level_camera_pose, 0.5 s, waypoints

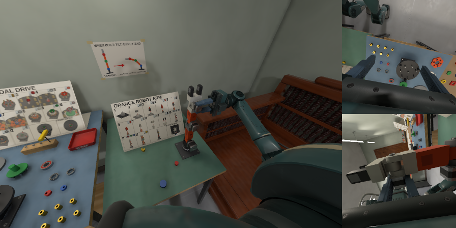R 116 280 399, -93 0 -37, 0 100 0, 27. L -456 242 -6, 0 100 0, -93 0 -37, 110. Base. Head -22 38. Camera 622, 0 62 79, 100 0 0
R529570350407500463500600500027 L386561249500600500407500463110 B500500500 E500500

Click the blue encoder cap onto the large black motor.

R529570349407500463500600500039 L386561248
